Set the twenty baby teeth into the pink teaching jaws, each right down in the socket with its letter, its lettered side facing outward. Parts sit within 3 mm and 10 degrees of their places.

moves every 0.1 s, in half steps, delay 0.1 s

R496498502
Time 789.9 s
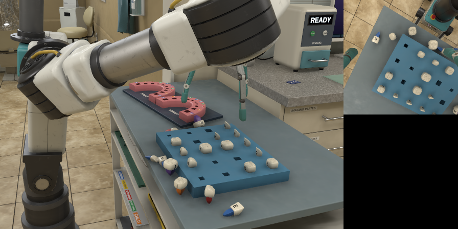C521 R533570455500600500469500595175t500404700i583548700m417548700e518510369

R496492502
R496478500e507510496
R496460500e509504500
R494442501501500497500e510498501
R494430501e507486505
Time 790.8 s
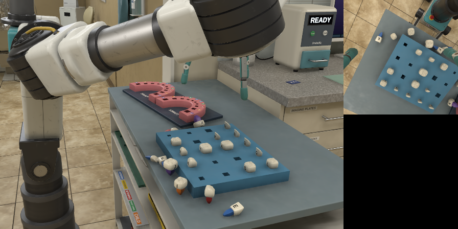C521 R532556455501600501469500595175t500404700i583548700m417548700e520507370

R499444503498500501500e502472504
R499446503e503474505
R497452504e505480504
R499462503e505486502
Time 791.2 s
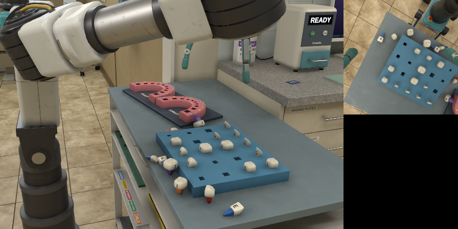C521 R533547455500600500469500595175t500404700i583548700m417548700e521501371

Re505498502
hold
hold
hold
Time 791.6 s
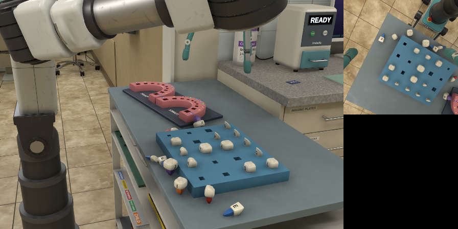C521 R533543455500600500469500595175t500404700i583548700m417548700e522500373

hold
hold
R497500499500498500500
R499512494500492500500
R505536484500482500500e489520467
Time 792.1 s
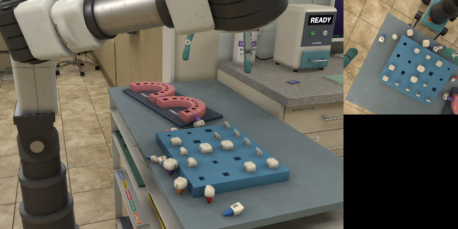C521 R533543455500600500469500595175t500404700i583548700m417548700e522500373

R509564470499468498500e482524453
R510592456499454498500e473532437
R506614444499442498500e465538426
R500626436500434500500e457546416
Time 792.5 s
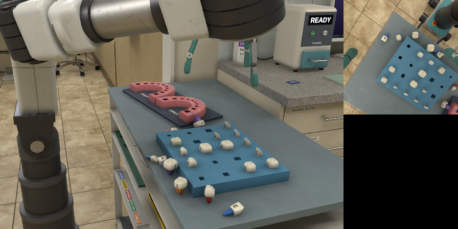C521 R534551451501600500456501590175t500404700i583548700m417548700e520503367

R491630432500430500500e451542417
R481624435500430500500e449542418
R475610441501436502500e449536427
R473586453501448502500e457530441
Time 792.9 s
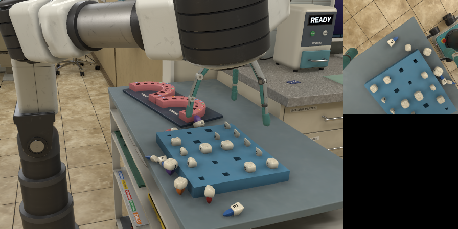C521 R533574439501600500423501564175t500404700i583548700m417548700e511511353

R477560469501464502500e467520456
R484532483500478500500
R491512496500490500500
R496502500
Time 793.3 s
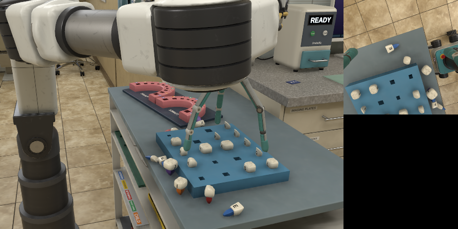C521 R530584434500600501412500548175t500404700i583548700m417548700e507513349

hold
hold
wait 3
R496494502
R495494503
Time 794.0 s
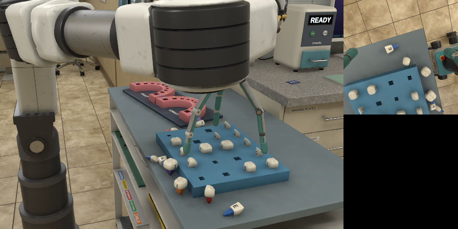C521 R530584434500600501412499547175t500404700i583548700m417548700e507513348

hold
hold
hold
R484502520504508498500t500501500i499500500m501500500
R467508540507516496500t500507500i494497500m506497500
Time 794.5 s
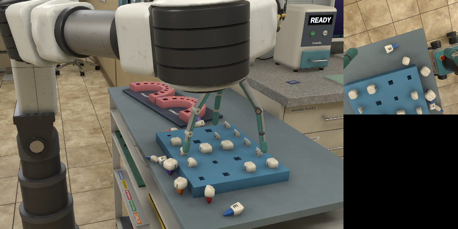C521 R530584434500600501412499547175t500404700i583548700m417548700e507513348

R445518571512526496500t500512500i490494500m510494500
R429526592513536495500t500511500i490494500m510494500
R414532610518542495500t500511500i491494500m509494500e543502554
R407534618520546496500t500511500i491495500m509494500
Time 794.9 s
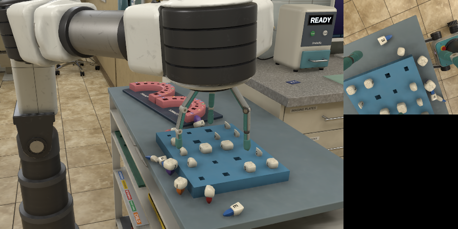C521 R524586443502600505418499557156t500415700i573542700m427542700e511513352

R407534618521546498500t500511500i491495500m509495500
R412530611520544499500t500511500i490495500m510495500
R427526592518538499500t500503500i496498500m504498500
R442518570514528501500t500514501i483490501m517490501
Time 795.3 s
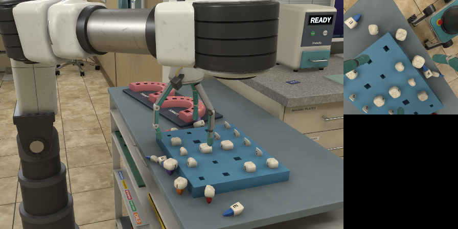C521 R511592462507599514434494575130t500429700i562536700m438536700e520514366

R464510542510518501500t500502500i498499500m502499500e514504531
Rt500509500i490494500m510494500
Rt500496499i506503499m494503499
R495500503t500497499
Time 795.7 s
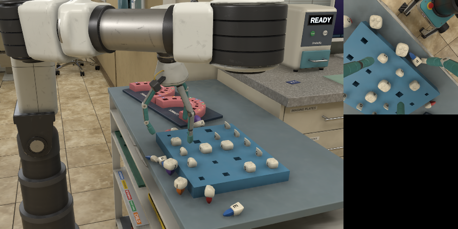C521 R504595471509598519444489582112t500437700i553531700m447531700e525515374

hold
Rt500498500m498502500
Rm499501500
hold
R506498499496504502500t500507500i495497500m505497500
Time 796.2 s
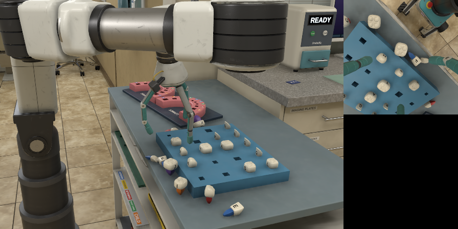C521 R504595472509598519445489583119t500433699i557533700m443533700e525515375

R520496496491514505500t500512500i490495500m510494500
R540498490483524511500t500512500i490494500m510494500
R559504484475536516500t500512500i490494500m510494500
R563520482473538517500t500512500i490494500m510494500
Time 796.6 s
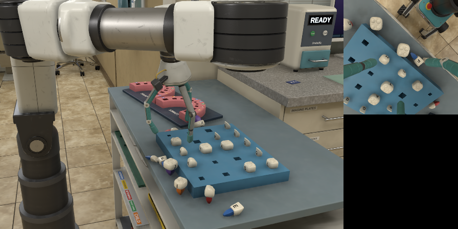C521 R508595470507599514452491587097t500446700i548528700m452528700e526514376

R553544485475532513500t500512500i490494500m510494500
R533560489484520509500t500512500i490494500m510494500
R515562494490510503500t500512500i490494500m511494500
R505548497t500512500i490494500m511494500
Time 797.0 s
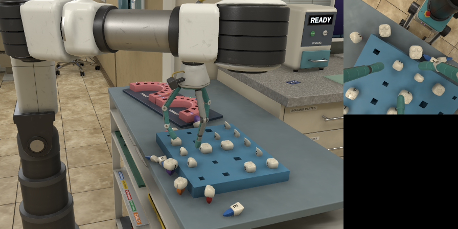C521 R516602467500600501467499594068t500461700i535520700m464520700e527518379

R500528500t500512500i489494500m511494500
Rt500505500i490495500m509495500
Rt500504500i495497500m505497500
Rt500503499i498498499m503498499
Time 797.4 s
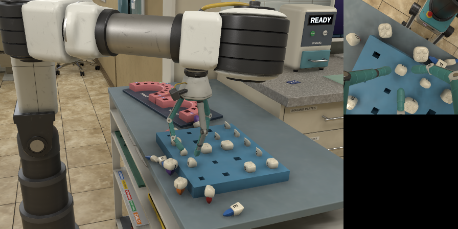C521 R516607466500600500468500595040t500473700i523513700m477513700e527520380

Rt500510498i491495497m509494497
Rt500502499i496498499m504498499
Rt500505499i492495498m508495498
R496500502t500495502i505503502m495503502
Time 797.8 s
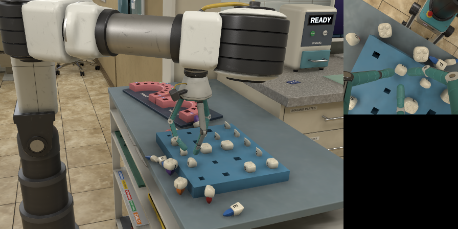C521 R516607466500600500468500595025t500481698i517510698m484509698e527520380

R496514502500502500500
R496530502t500496501e500512496
R498544501e500518500
R498548501
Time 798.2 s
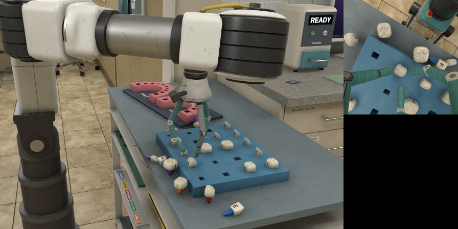C521 R516609466500600500469500595035t500476700i521512699m479512700e528521380

R498540501
R496530502
R498522501
R498516501
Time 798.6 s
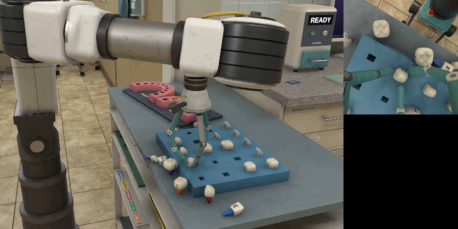C521 R516616466500600500469500595035t500476699i521512700m479512700e528524381

R498510501
hold
hold
R496496502
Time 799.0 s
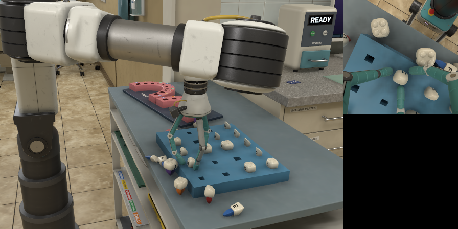C521 R516618466500600500469500595035t500476699i521512699m479512699e528525381

R498492501t500502500i498499500m502499500
Rt500505500i496498500m504498500
Rm505498500
R496496500t500505500i496498500m504498500
Rt500505500i496498500m504498500
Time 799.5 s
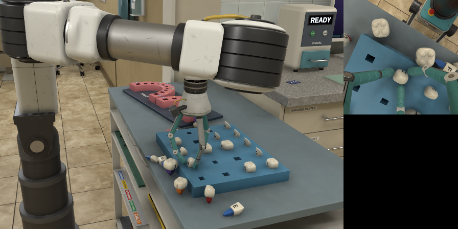C521 R516617466500600500469500595028t500480699i518511699m482510699e528525381

Rt500505500i496498500m504497500
Rt500499500i496497500m500499500
Rt500504498i496497498m505497498
Rt500509497i490494496m511494496
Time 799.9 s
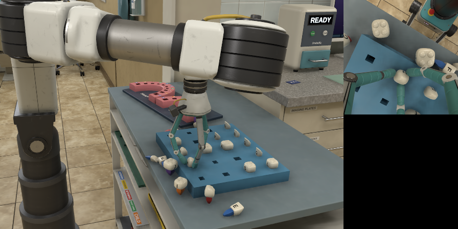C521 R516617466500600500469500595023t500482700i515509700m484509700e528525381

Rt500512496i488493495m515493495
Rt500509497i490494496m512494496
Rt500508498m511494496
Ri489494496
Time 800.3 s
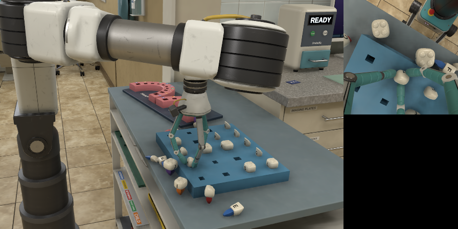C521 R516617466500600500469500595020t500484699i515509699m486509699e528525381

Rm511493496
hold
hold
R498472501
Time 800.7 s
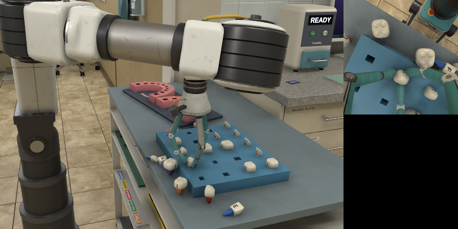C521 R516617466500600500469500595020t500484699i515508699m485508699e528525381

R499446503
R498414505500496500500
R499398512500488500500t500509497i488494496m513493495e498448496
R502402533500462500500
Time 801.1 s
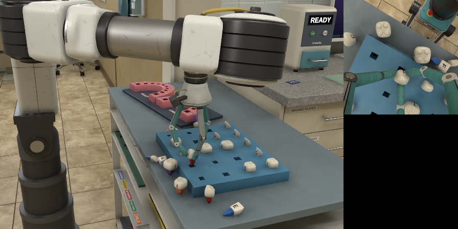C521 R516609467500600500468500595020t500484699i515509699m485508699e528522381

R508422557500434500500i488493496
R510450578500412500500i487493495
R512476586500402500500t500509497m514492495
R513488591500398500500
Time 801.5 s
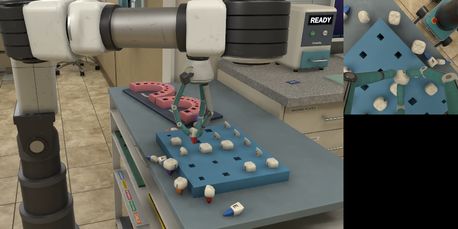C521 R518597475500600500438500578020t500484699i515509699m486508699e529515387

R512496589500396500500t500510497i486492495
R512498589500394500500t500511497i485491494m516491494e511500585
R514498590502394499500
R514498590502394499500
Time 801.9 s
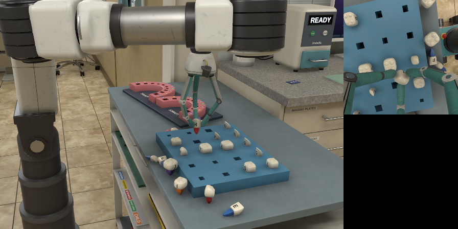C521 R521597489499600500405499533020t500485699i515509699m486508699e533515400

R513498588502394499500
R513498588501394497500
R513498588501394497500
R513498591502394499500
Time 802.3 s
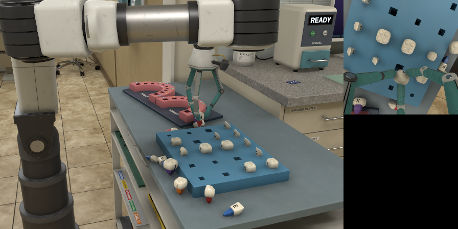C521 R524597503499600500403499475020t500485699i515508699m486508699e534516414

R513498591502396499500
R513498588500396500500
R511498585502400499500
R509498572502414499500i484492495
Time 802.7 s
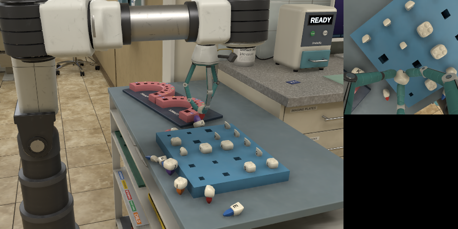C521 R527597517499600500432499427020t500485699i515508699m486508699e533517427

R506498558502432499500
R503498535502458499500
R501498518
hold
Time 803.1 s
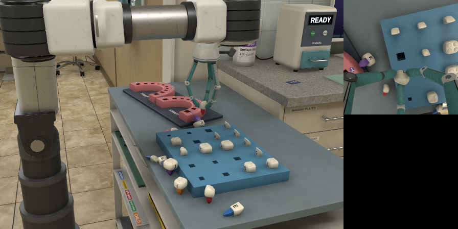C521 R528597526499600500462500408020t500485699i515509699m486508699e531518437

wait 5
R497498499
hold
Rt500510497i484492494m517492494
hold
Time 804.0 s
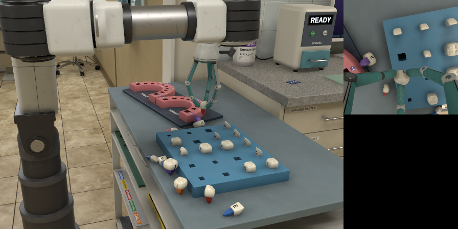C521 R528597526500600500463500407020t500485699i515509699m486508699e531518437

hold
B500502500
B500509500
B500518500
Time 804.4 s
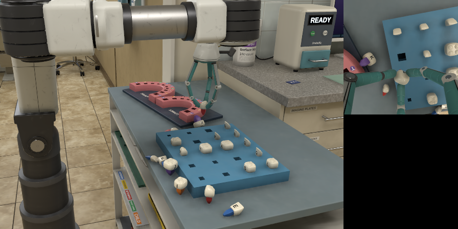C521 R528597526500600501463500407020t500485699i515509699m486509699e531518437

B500529500
R492500511497498499500 B500539500
R494500510 B500547500
B501554500
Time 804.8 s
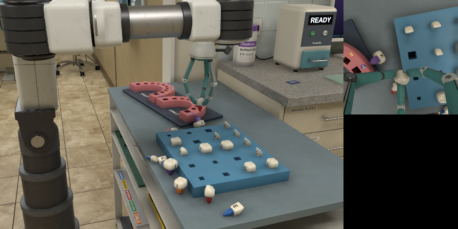C521 R525597535499600501463501407020t500485699i515509699m486509699e527518449

B501560500
B500565500
B500568500
B500570500
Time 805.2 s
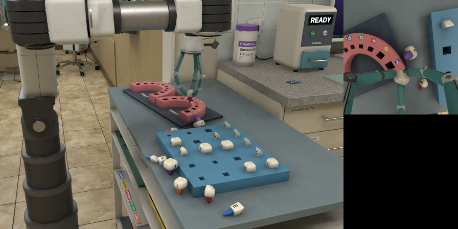C521 R517597563500600500464500407020t500485699i515509699m486509699e518518479

B501572500
B500572500
B500570500
B500566500
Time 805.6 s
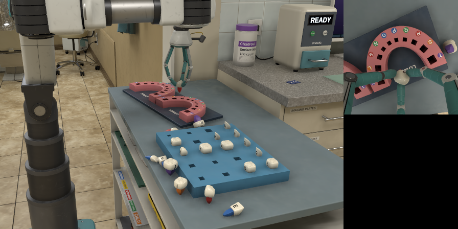C521 R508597591500600500464500407020t500485699i515509699m486509699e509518506

B501562500
B501556500
B500549500
B500541500
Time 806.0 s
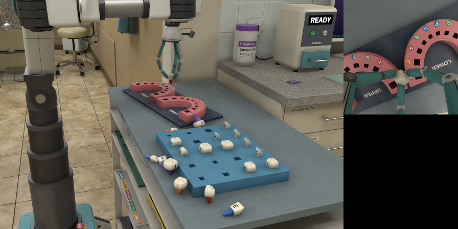C521 R501597613500600500464500407020t500485699i515509699m486509699e504518524

B500532500
B500523500
B500513500
hold
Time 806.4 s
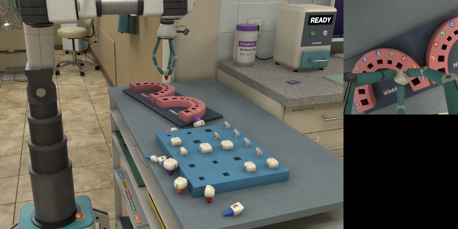C521 R496597627500600499464499407020t500485699i515509699m486509699e499518537

hold
hold
Rt500509497i483492493m517492493
hold
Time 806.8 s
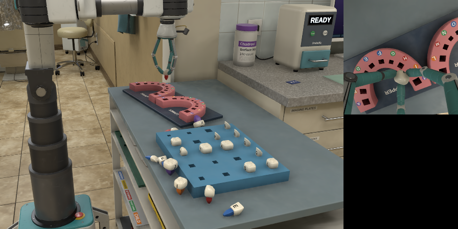C521 R497597627500600500464500407020t500485699i515509699m486509699e499518538

hold
hold
hold
hold
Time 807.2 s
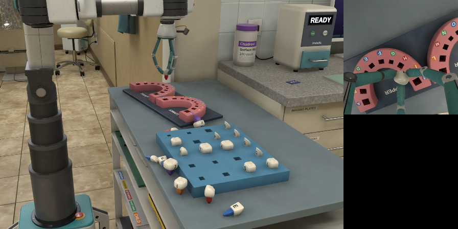C521 R496597627500600500464500407020t500485699i514509699m486509699e499518538

hold
R496514500
R496530500
R496548500
R496552502
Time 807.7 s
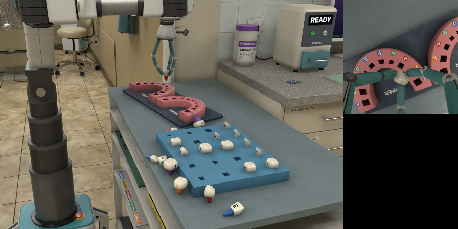C521 R496600627500600500464500407020t500485699i514509699m486509699e499520539

R496540502
R496524500
hold
hold
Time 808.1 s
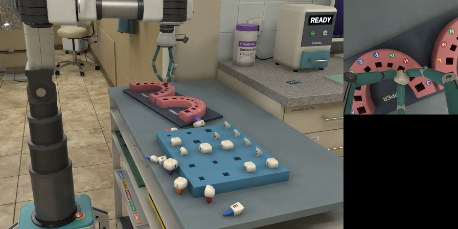C521 R496606627500600500464500407020t500485699i514509699m486509699e499523539

R498498501
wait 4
R497498504
hold
hold
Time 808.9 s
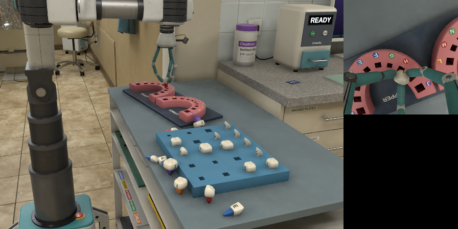C521 R496606627500600500464500407020t500485699i514509699m486509699e499523539

hold
hold
R498510501
R498522501501502497500
R498532501
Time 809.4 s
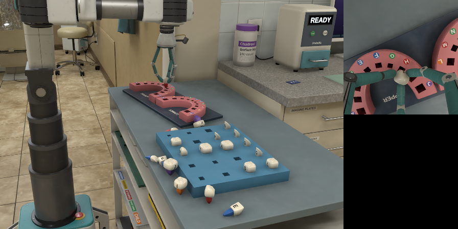C521 R496607627500600500464500407020t500485699i514509699m486509699e499524539

R498532501
R498532501500500500500
R498528501t500507498i487494495m513494495
R498522501t500502500i496498499m504498499
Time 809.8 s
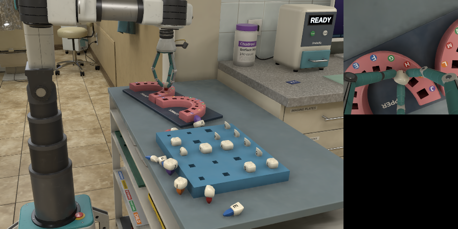C521 R496613627500600500463500407020t500485699i514509699m486509699e499527539

R498514501t500499500i501500500m499500500
Rt500499500i501501500m499500500
R498502501t500498500i502501500m499501500
Rt500498500i502501500m499501500
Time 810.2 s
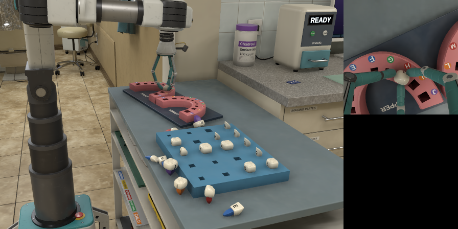C521 R496615627500600500463500407024t500483699i516510699m483510699e498528539

Rt500494500i505502500m495503500
Rt500494500i504502500
Rt500495500i503502500m496502500
Rt500497500i502501500
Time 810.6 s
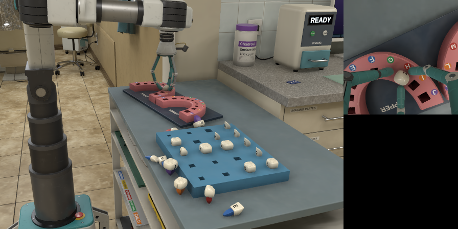C521 R496615627500600500463500407035t500477699i521512699m479512700e498528539

R498484501
R497460499
R504446473500502500500
R514452429500506500500
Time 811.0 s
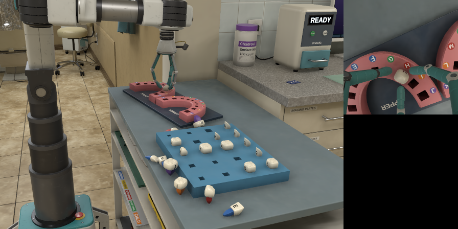C521 R496611627500600500463500407038t500475699i522513699m478513700e499526538

R528468383500510500500t500495500i504503500m495503500
R538484350500512500500
R539492336500512500500m496502500
R539496332498512501500
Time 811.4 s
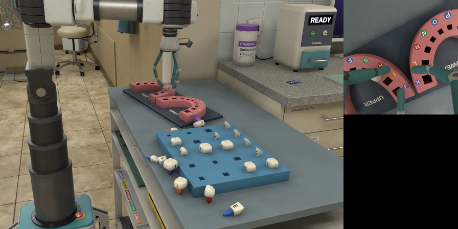C521 R501607609501600501459501409047t500470699i525515699m474515700e501523524

R538496330498512501500
R538498330498512501500e477490335
R538498330498512501500
R539498332498512501500
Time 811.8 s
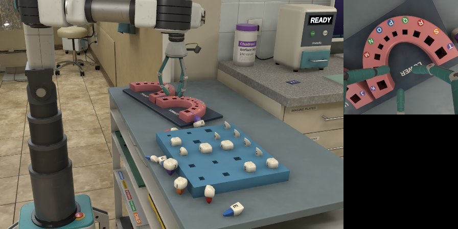C521 R507607582500600501453501412048t500470699i526515699m474515700e500522497

R539498332498512501500
R541498331498512501500
R540498329498512501500
R538498330497512499500e421498370
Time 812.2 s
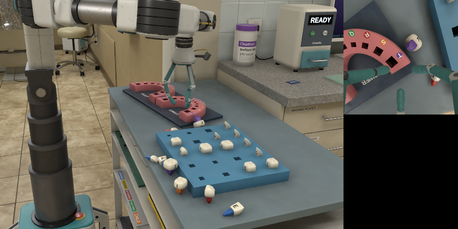C521 R513607555500600501447501415048t500470699i526515699m474515700e491521472

R538498330497512499500e417492379
R539496332499512498500
R539496332500514500500
R541496331500514500500
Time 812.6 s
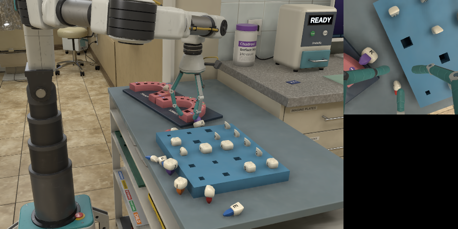C521 R519607527500600500441501419048t500470699i526515699m474515700e478521452

R540498333498512501500
R538498339497512499500
R532498358497510499500
R524498385499508498500e452498465
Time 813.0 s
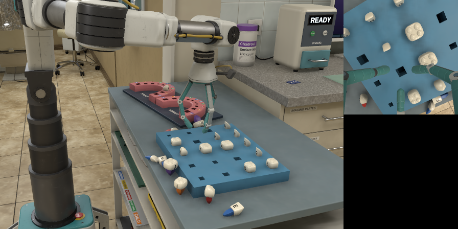C521 R525607498500600500435500424048t500470699i526515699m474515700e461522437

R515498422500506500500
R509498457
hold
hold
